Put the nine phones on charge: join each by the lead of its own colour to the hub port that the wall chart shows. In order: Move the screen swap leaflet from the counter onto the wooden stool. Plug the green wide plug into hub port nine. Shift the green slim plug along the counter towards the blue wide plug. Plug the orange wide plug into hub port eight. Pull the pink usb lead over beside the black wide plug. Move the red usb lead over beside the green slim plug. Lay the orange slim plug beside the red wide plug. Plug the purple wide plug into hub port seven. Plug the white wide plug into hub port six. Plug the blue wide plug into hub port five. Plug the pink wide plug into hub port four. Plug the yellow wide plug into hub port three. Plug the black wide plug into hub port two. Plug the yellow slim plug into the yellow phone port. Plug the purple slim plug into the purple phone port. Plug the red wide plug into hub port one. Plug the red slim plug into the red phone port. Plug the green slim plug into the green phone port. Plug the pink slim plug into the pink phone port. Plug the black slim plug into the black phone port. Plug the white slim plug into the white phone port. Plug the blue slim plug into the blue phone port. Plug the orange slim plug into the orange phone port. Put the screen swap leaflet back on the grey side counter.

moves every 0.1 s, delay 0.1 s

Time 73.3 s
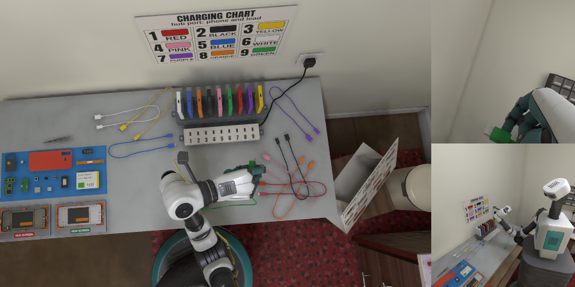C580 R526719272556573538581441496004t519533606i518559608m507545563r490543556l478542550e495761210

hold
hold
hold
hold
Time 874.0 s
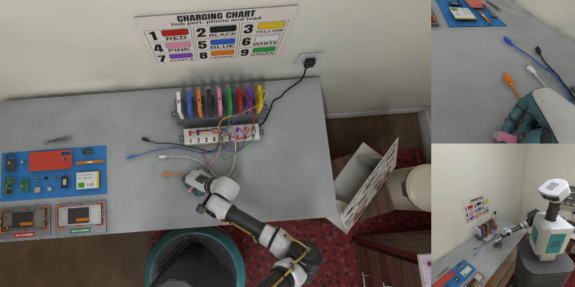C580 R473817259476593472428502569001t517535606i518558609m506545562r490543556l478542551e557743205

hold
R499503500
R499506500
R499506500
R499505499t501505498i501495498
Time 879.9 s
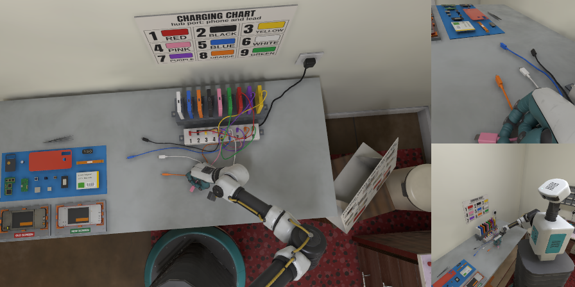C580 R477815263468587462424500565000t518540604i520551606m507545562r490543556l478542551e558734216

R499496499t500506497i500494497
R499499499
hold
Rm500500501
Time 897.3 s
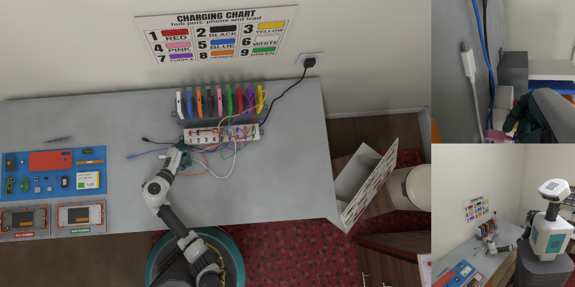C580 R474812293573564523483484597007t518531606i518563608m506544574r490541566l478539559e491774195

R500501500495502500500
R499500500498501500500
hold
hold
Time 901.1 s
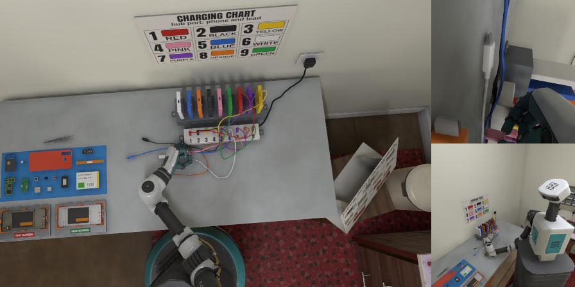C580 R475811293585549521483487598000t518536605i519559607m506544563r490542556l478541552e486772198

R500482499
R500473499
R500464495501501500500
R499456489504504501500
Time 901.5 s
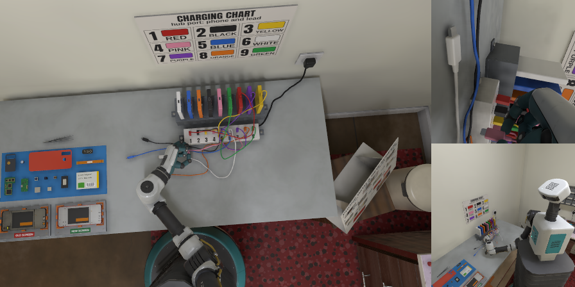C580 R476802293585549521483486598001t518536605i520559607m506545563r490543556l478542551e487773197

R505448489507504502500
R517441497508502503500
R528437508508499502500
R534440516508496502500
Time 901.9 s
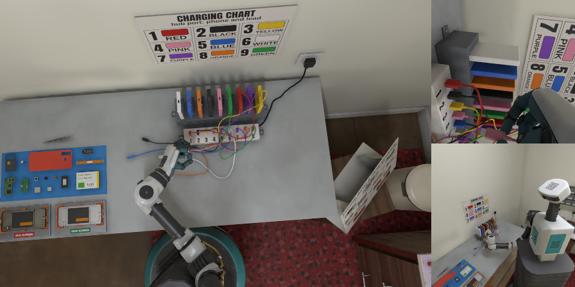C580 R480779291583550523488477596001t518536605i520559607m506545563r490543556l478542551e491773195

R533454527507495501500
R529473541504496500500
R525489551
R524496555
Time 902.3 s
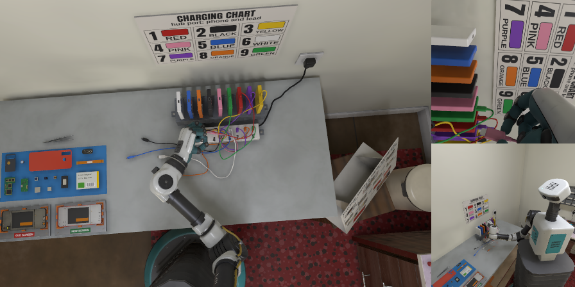C580 R494762305581550532482469594001t518536605i520559607m506545563r490543556l478542551e507770207

R524497554
R523497553
R518502546496500500500
R508512534488500499500
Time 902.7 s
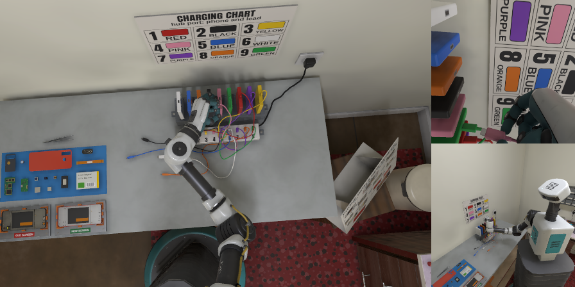C580 R504761328581549531483470594001t518536605i520559607m506545563r490543556l478542551e512761224

R500516522483499499500
R496515514485499499500
R497510508490499499500
hold
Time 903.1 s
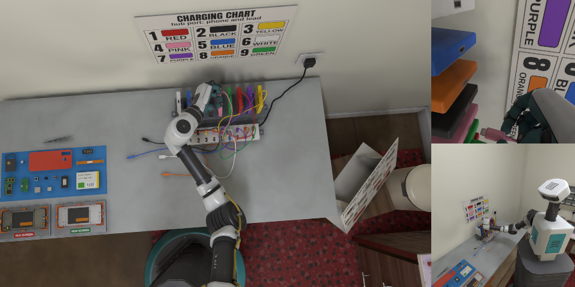C580 R505767337582554520482492598001t518536605i520559607m506545563r490543556l478542551e504755233

hold
R500501499
hold
hold
R499503499501502497500
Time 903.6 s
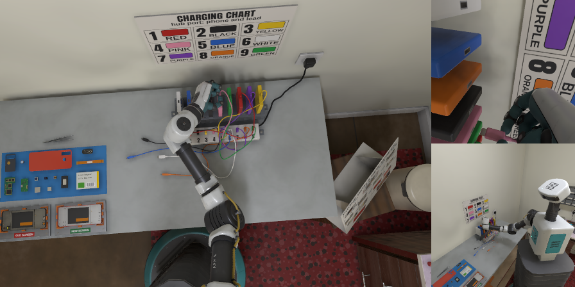C580 R505767337582554519482493598001t518536605i520559607m506545563r490543556l478542551e504755233

R499505499501503495500
R499506498501502496500
R500505499
Rt501510495i501490495
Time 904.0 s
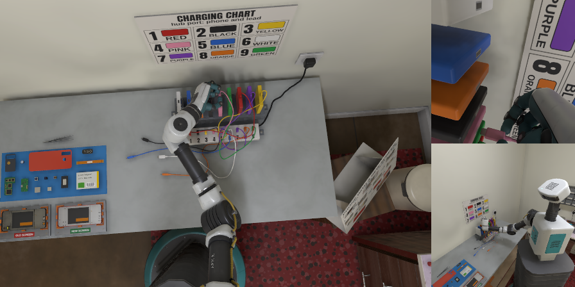C580 R505769337585550518484492598001t518536605i520559607m506545563r490543556l478542551e501755233

R500502499
hold
hold
R499500499500499500500t502512494i501488493
R499501499500498500500t502514492i502487492
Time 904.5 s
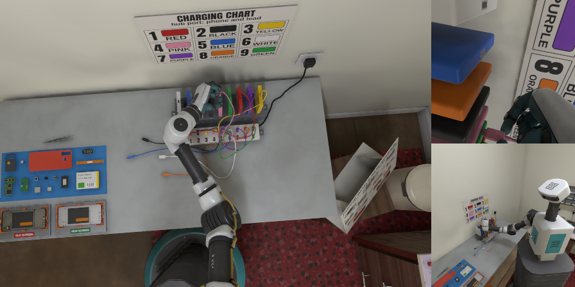C580 R505769337585550518484492598001t518536606i520559607m506545563r490543556l478542551e501755233

R500502499
Rt502515492i503486492
R500501499
R500502498
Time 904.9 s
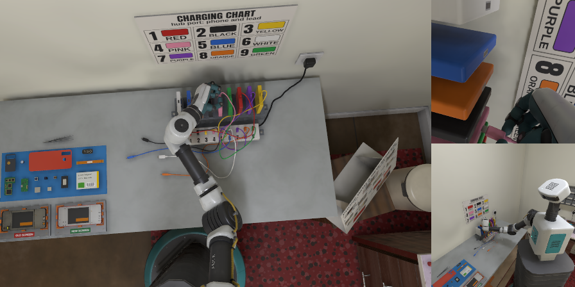C580 R505770337585550519482492598000t519537605i518558607m506545563r490543556l478542551e502756233

hold
R499502499
hold
hold
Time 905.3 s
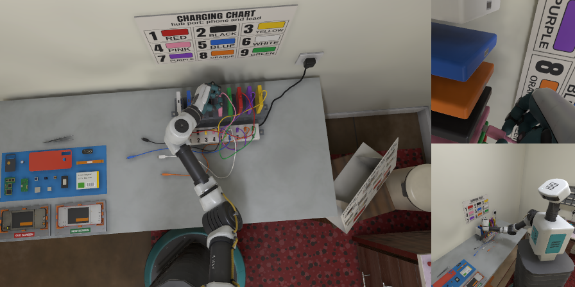C580 R505770337585550519482492598000t519537606i518558607m506545563r490543556l478542551e502756232

R500502499
hold
hold
R500501499
R500499499
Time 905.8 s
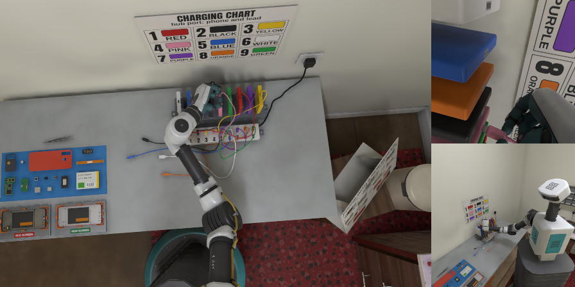C580 R505770337585550519482492598000t519537606i518558607m506545563r490543556l478542551e502756233

R499498499
R499496499
hold
hold
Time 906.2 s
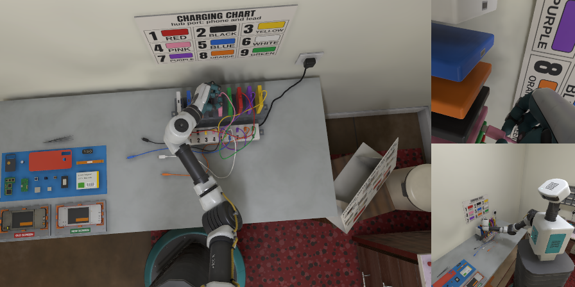C580 R505769337585550519482492598000t519537606i518558607m506545563r490543556l478542551e502755233

hold
R500500499499504499500
R500500499499507498500
R499501499498508497500
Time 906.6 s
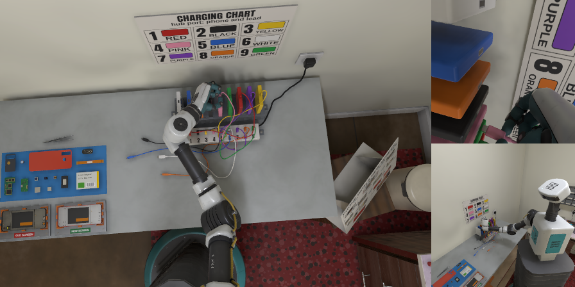C580 R506769337586549516486493599000t519537606i518558607m506545563r490543556l478542551e501755233

R499502498498508497500
R500501499499508497500
R500500499499508497500
R499501499498509497500
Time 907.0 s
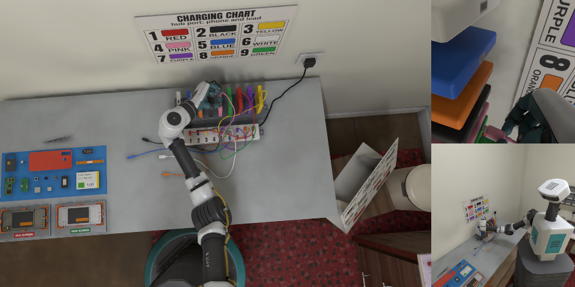C580 R506769336589546504497496600000t519537606i518558607m506545563r490543556l478542551e494752236

R499501498498508498500
R499500499499505499500
hold
Rt500514492
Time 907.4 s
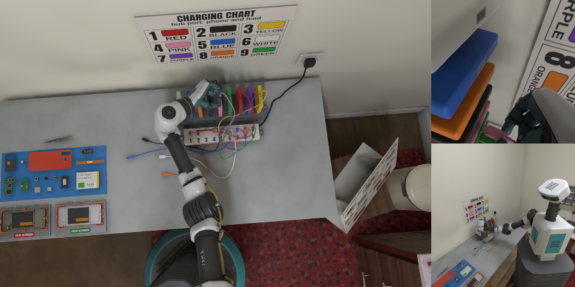C580 R506769336590543495507498600000t519537606i518558607m506545563r490543556l478542551e488748240

hold
hold
R500501499498501500500
R499501500497501500500
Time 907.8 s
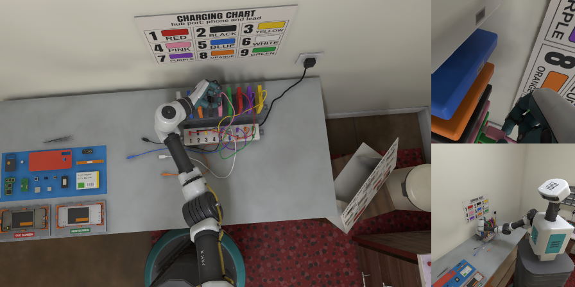C580 R506769336590543495507498600000t518537606i518558607m506545563r490543556l478542551e488748240

R499501500498501500500
R499501500
R500501499
R500501499
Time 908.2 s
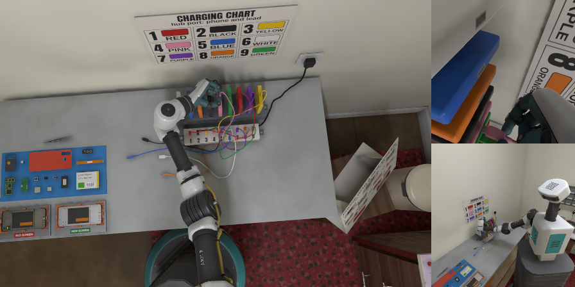C580 R505769336590543492508501600000t518537606i518558607m506545563r490543556l478542551e487747241

R500502499
hold
R500502499
hold
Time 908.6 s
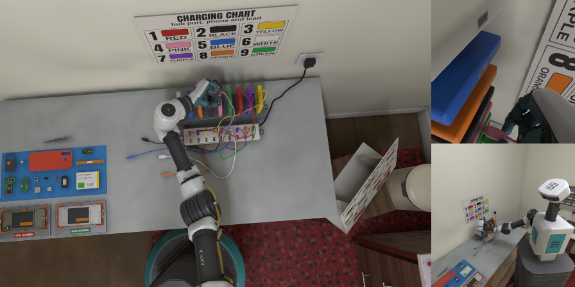C580 R506770336590543492508501600000t518537606i518558607m506545563r490543556l478542551e487747241

hold
hold
hold
hold
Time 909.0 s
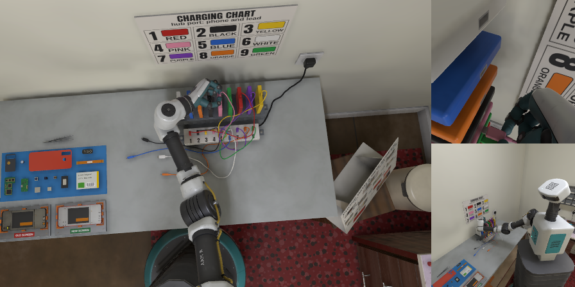C580 R506770336590543492508501600000t518537606i518558607m506545563r490543556l478542551e487747241

R500500499
R500499499
hold
hold
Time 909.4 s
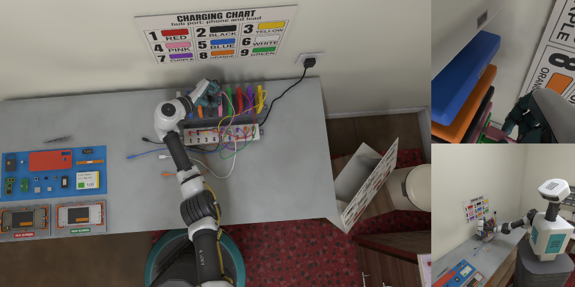C580 R506770336590543492508501600000t518537606i518558607m506545563r490543556l478542551e487746241

hold
hold
R500500500
hold
R500501500
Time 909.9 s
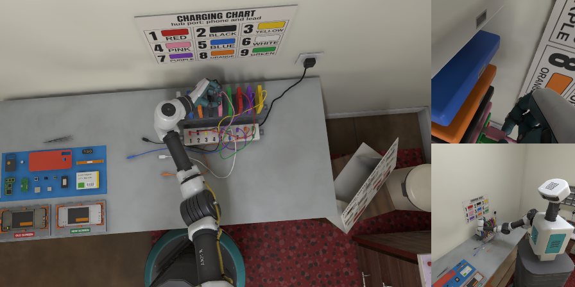C580 R506770336590543492508501600000t518537606i518558607m506545563r490543556l478542551e487746241

hold
R501501499
hold
R501501499
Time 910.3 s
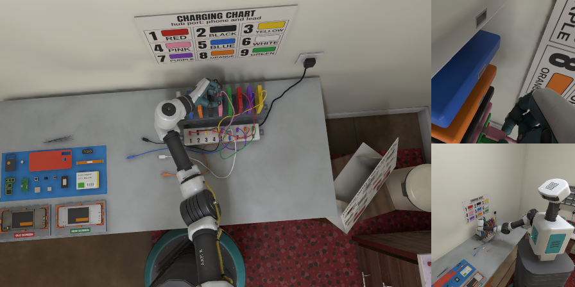C580 R506770337590543492508501600000t518537606i518558607m506545563r490543556l478542551e487746241

hold
hold
R501501499
hold
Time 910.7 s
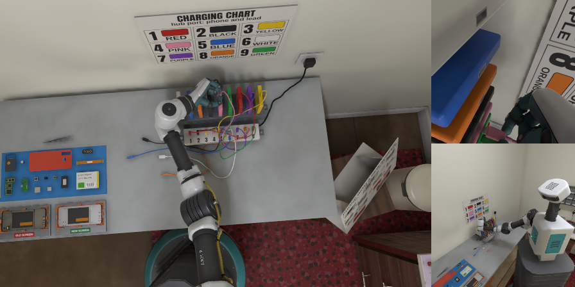C580 R506770337590543492508501600000t517537606i518558607m506545563r490543556l478542551e487746242

R500502499
hold
hold
hold
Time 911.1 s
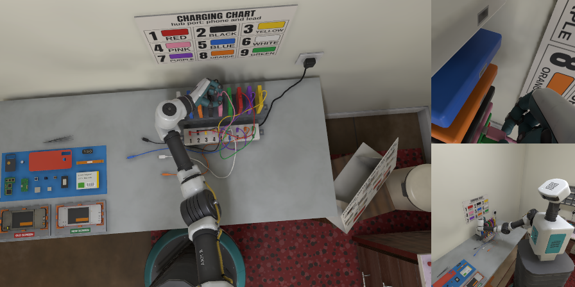C580 R506770337590543492508501600000t517537606i518558607m506545563r490543556l478542551e487746242

hold
R499500499
hold
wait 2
R499501498
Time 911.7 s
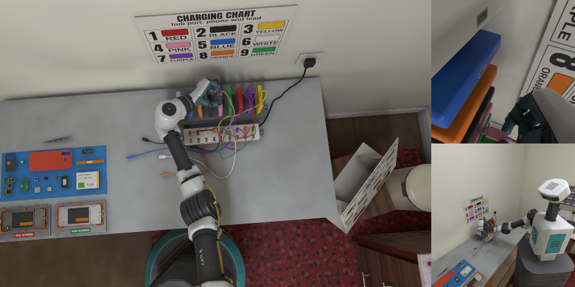C580 R506770337590543492508501600000t517537606i518558607m506545563r490543556l478542551e487746242

hold
R499501499
hold
Rt503514491i503487493
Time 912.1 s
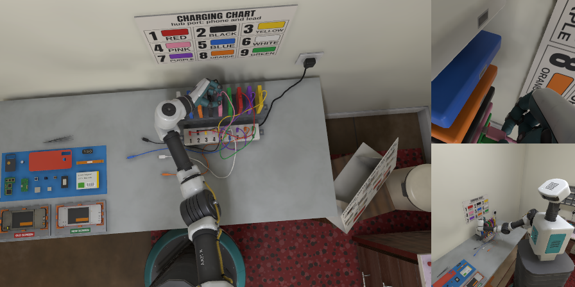C580 R506770337590543492508501600000t517537606i518558607m506545563r490543556l478542551e487746241

hold
R499501499
hold
hold
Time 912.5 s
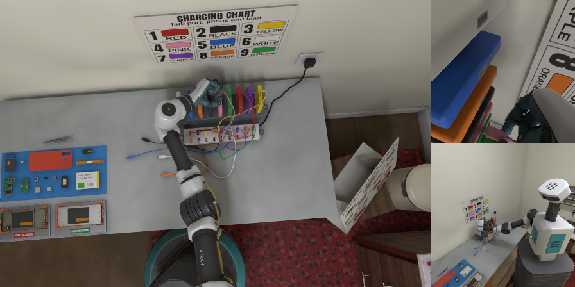C580 R506770337590543492508501600000t518537606i518558607m506545563r490543556l478542551e486746242

R500502499
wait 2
R500501499
R500499499
hold
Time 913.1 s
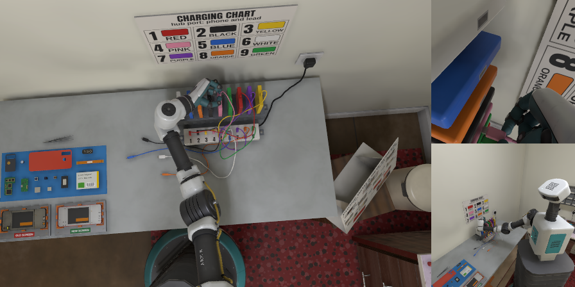C580 R506770337590543492508501600000t518537606i518558607m506545563r490543556l478542551e486746242

R500499499
R499499499
hold
hold
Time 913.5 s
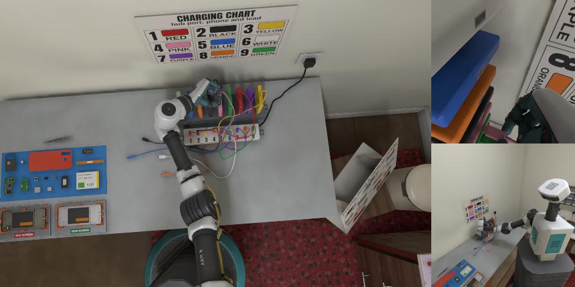C580 R506770337590543492508501600000t519537606i518558607m506545563r490543556l478542551e487746241

hold
hold
hold
hold
R500499498
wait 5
R501501500499500500500
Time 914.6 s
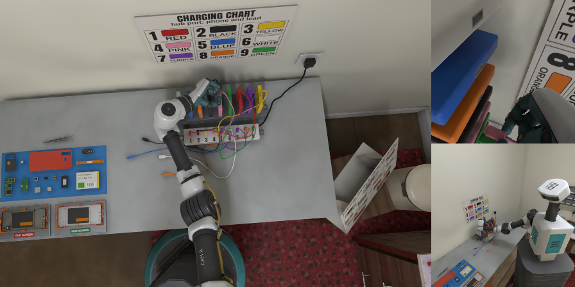C580 R506769336590543492508501600000t519537605i518558607m506545563r490543556l478542551e487746241

hold
R501501500
R500502499
hold
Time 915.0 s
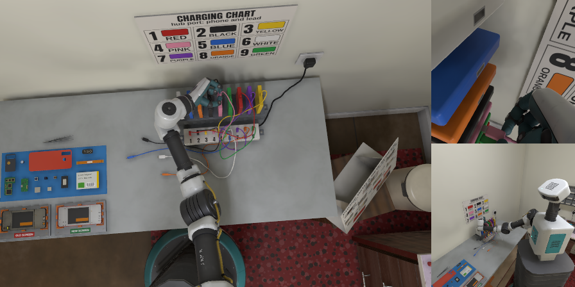C580 R506770337590543492508502600000t519537605i518558607m506545563r490543556l478542551e487746242

R499502499
hold
R499503499
hold
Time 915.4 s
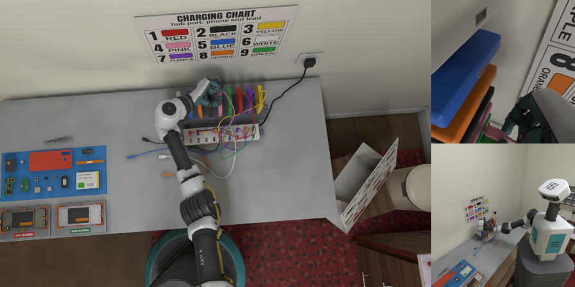C580 R506770337590543492508502600000t519537605i518558607m506545563r490543556l478542551e486746242

hold
R500501498
R500500498
hold
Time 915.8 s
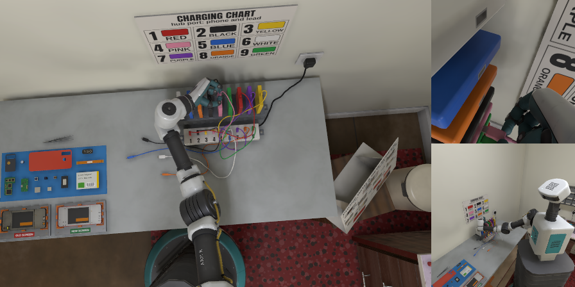C580 R506770337590543492508502600000t518537605i518558607m506545563r490543556l478542551e486746242

R500499499
hold
hold
hold
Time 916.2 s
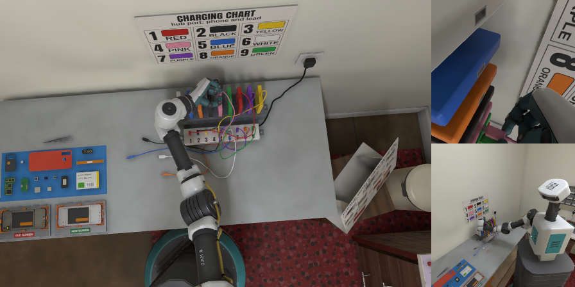C580 R506770337590543492508502600000t519537605i518558607m506545563r490543556l478542551e487746242

R498499498
R497499497501500499500
hold
R499501498
R500502499
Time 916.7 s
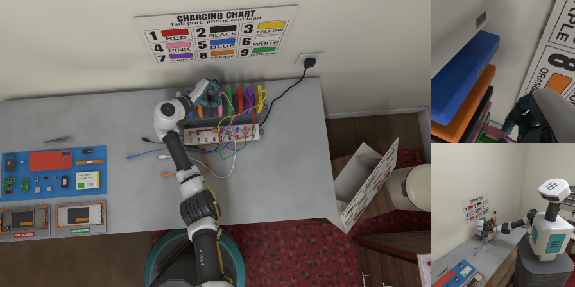C580 R505769336590543492508501600000t519537605i518558607m506545563r490543556l478542551e486746241

hold
R500501499
R500502499
hold
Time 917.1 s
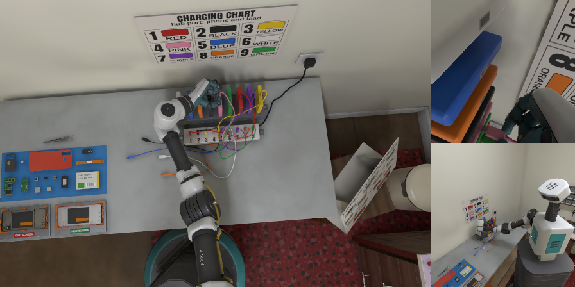C580 R506770336590543492508501600000t519537605i518558607m506545563r490543556l478542551e486746241

hold
R499500499
R499499499
hold
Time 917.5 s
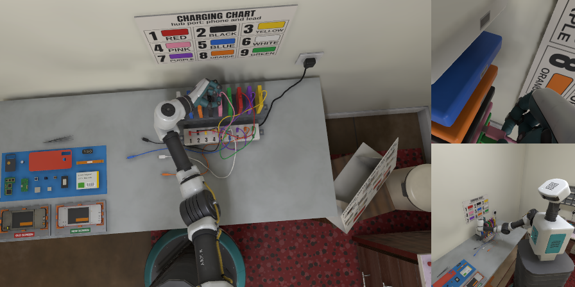C580 R506770336590543492508501600000t519537605i518558607m506545563r490543556l478542551e486746241

R500498499
hold
Rt500514492
hold
